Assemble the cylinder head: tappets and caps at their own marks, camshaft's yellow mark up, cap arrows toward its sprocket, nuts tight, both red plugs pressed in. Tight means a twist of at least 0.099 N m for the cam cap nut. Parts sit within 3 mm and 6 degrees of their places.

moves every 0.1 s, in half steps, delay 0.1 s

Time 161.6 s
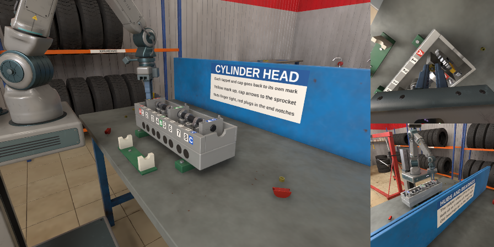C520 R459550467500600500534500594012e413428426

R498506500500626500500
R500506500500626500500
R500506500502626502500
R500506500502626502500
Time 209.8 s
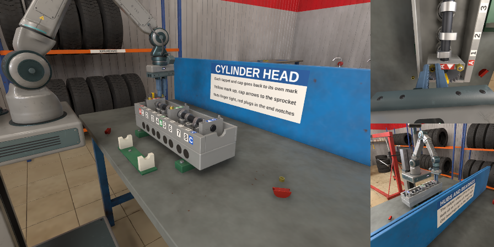C520 R472550476500600500411500455012e409433454

R498504500502624502500
R498504500502624502500
R498504500500618500500
R498504500500576500500
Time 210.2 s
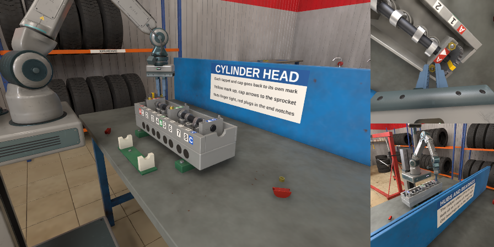C520 R472550476500600500408500539012e406434461

R498504500500530500500
hold
hold
R498504500500500502510
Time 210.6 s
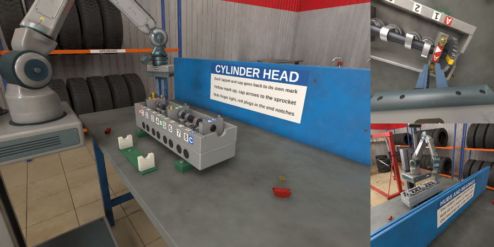C520 R472550476501600500414501551012e405434462

R498504500500500502507
hold
R500498500
R500496500500490500500
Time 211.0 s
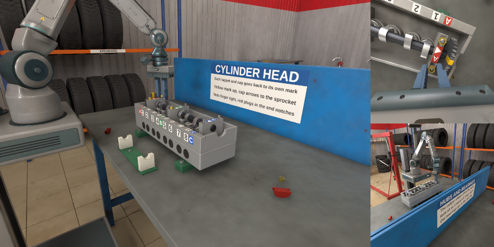C520 R471550476500600500414500552019e405435462

R502492500500450500500
R502488498500408500500
R503488496500384498500
R502492498500380498500
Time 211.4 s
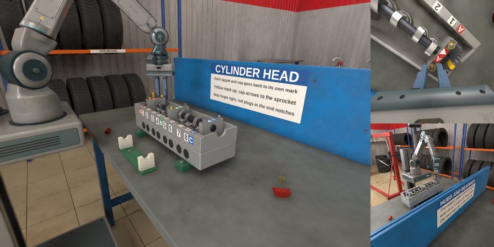C520 R472548475500600500400500499019e407433457

R500498500500378500500
R500500500498378500500
R500500498498378500500
R500498500500380500500
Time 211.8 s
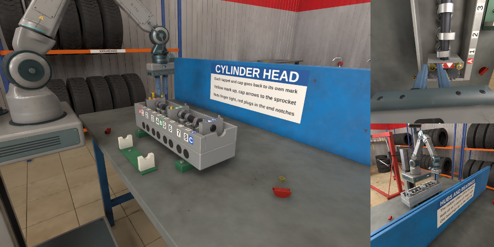C520 R472548475500600500437500422019e409432451

R500500500500380500500
R500500500500380500500
R500500500498378500500
R500500500498378500500
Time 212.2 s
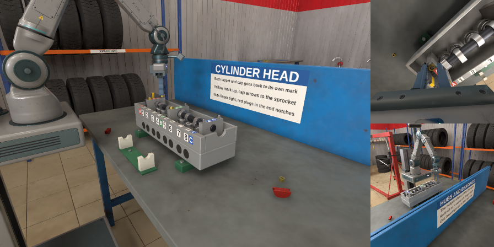C520 R472548475500600500518500402019e412431446

R500500500500378500500
R500500500500380500500
R500498498500380500500
R500500500498378500500
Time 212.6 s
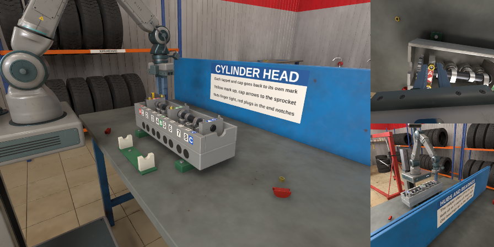C520 R472548475500600500587500451019e415431441

R500500500498378498500
R500500500500380498500
R500500498500380500500
R500500498498378500500
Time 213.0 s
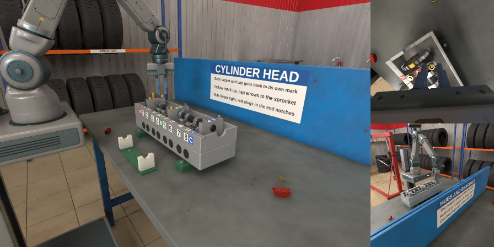C520 R472548475500600500594500535019e418431436

R500502500498378500500
R498504502498380500500
R500510502500380500500
R500512502500386500481
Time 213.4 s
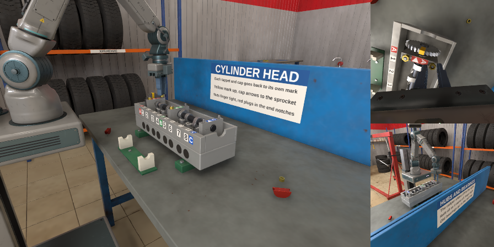C520 R472549475500600500533500594019e422433430

R500508500500426500500
hold
R500502500
R500502500500508500500
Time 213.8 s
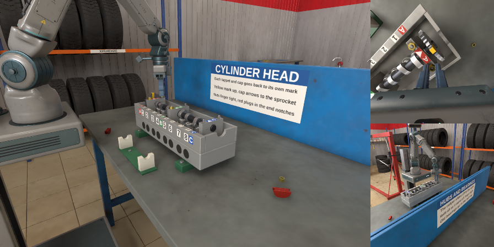C520 R472550476500600500501500600012e424434428

R500502500500548500500
R500502500500594500500
R500502500502618500500
R500502500502624500500
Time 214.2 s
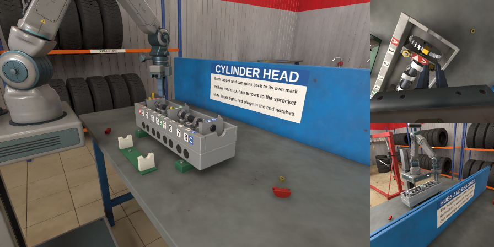C520 R472550475500600500552500585012e421433432

R500502500502624500500
R500502502500622500500
R500502502500622500500
R500502502502622500500
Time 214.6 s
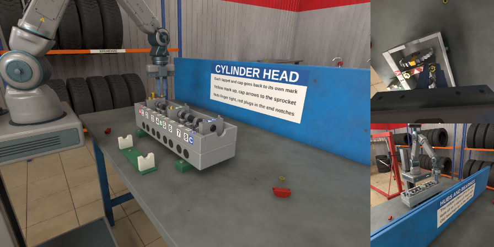C520 R472550475500600499599500515012e418432438

R500502502502624500500
R500502502502624500500
R502502502502622500500
R502502502502622500500
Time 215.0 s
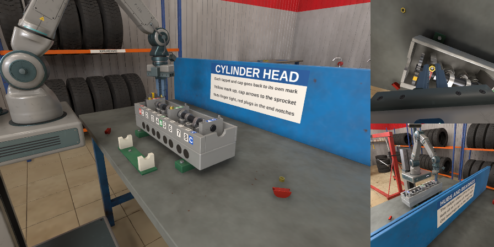C520 R471550475500600499575500433012e415432443

R502502502502622500500
R502502500502622500500
R502502500502622500500
R502502500502624500500
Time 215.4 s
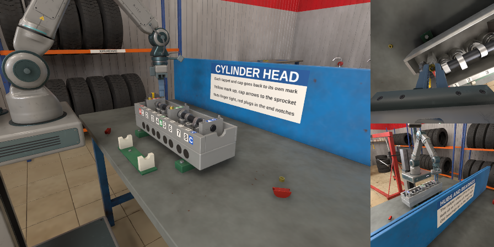C520 R471550476500600500497500400012e412432448

R502504500502624500500
R502504500502622500500
R502504500500622500500
R502504500500622500500
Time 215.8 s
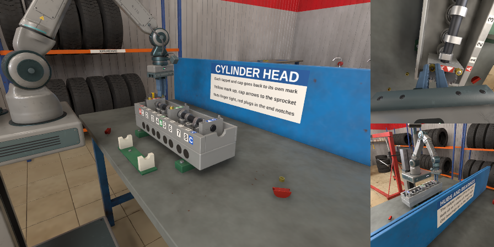C520 R472550476500600500422500438012e409433454

R500504500500624500500
R500504500500624500500
R500504500502622500500
R500504498502614500500
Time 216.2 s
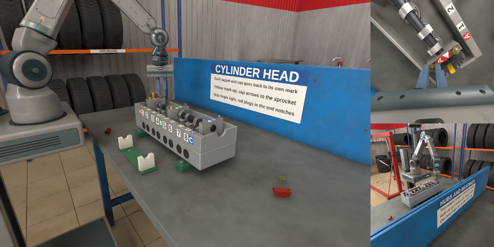C520 R472550476500600500402500520012e406434460

R500504498500574500500
R500504500500530500500
hold
hold
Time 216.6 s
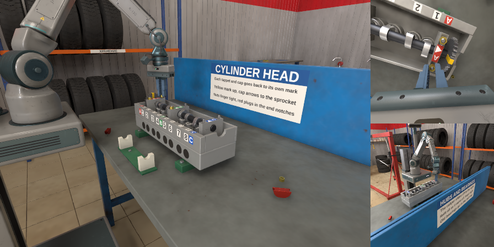C520 R472550476500600500414500551012e405435463

R498504500500500500510
R498504500500500500507
hold
hold
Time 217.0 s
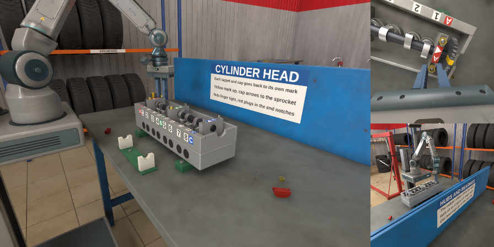C520 R472550476500600500414500551019e405435463

R502498500500492500500
R502492498500452500500
R502488498500408500500
R501488496500384500500
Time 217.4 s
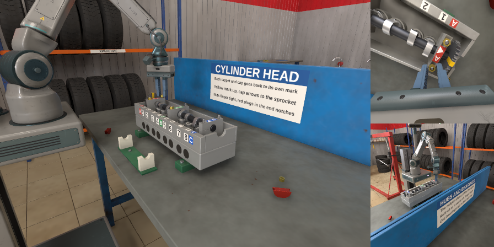C520 R472549476500600500402500520019e406434460

R500494498498380500500
R500496500498378500500
R500498500500378500500
R500500498500378500500
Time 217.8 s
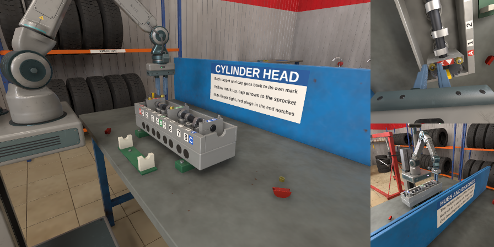C520 R472548475500600500421500438019e409432453

R500500498500380500500
R500500500500380500500
R500500500500380500500
R500500500500378498500
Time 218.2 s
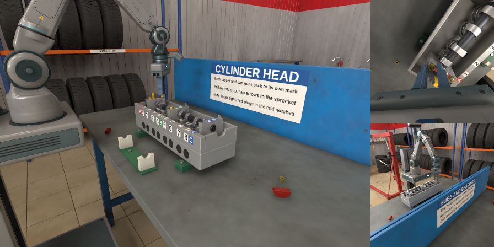C520 R472548475499600500496500400019e412431448

R500500500500378498500
R500500500498378500500
R500500500498380500500
R500500500498380500500
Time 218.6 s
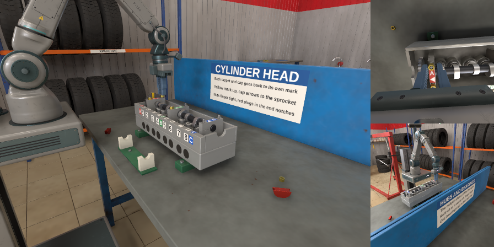C520 R472548475500600500575500433019e414431443

R500500500500380500500
R500500500500378500500
R500500500500378500500
R500500500498378500500
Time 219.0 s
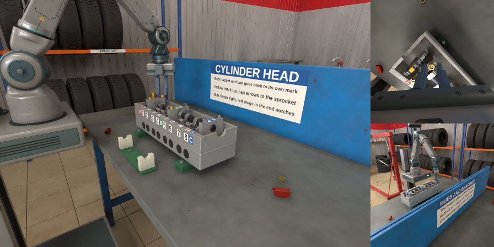C520 R472548475500600500597500525019e417431438

R500500500498380498500
R500502500500380500500
R498504500500380500500
R500508500500378500500
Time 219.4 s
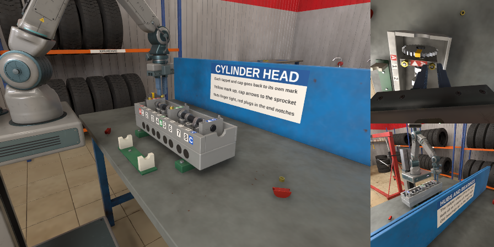C520 R472549475500600500553500585019e420432432

R500512502500386498481
R500508502500428500500
R498504500498472500500
hold
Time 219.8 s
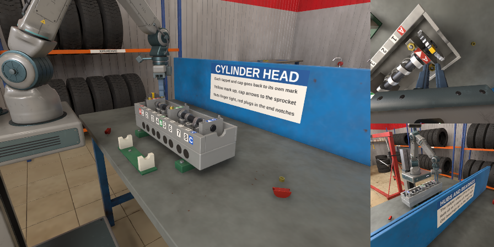C520 R472550476500600500501500600012e423434429

R498504500500508500500
R498504500502550500500
R498504500502596502500
R498504500502620502500
